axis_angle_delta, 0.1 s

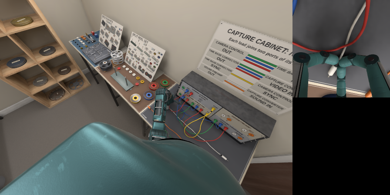R 487 215 858, 0 0 -100, -97 26 0, 4, tips 0 -15 136, 3 2 136, -10 6 134. Base. Camera 81 48 1614, 40 37 -84, 68 -73 0

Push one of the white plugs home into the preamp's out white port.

position: -0.1 0.0 0.5; gripper: 0.0; thumb: 0.0 0.5 -0.2; index: -0.5 -0.3 -0.4; middle: 0.2 -0.1 -0.1
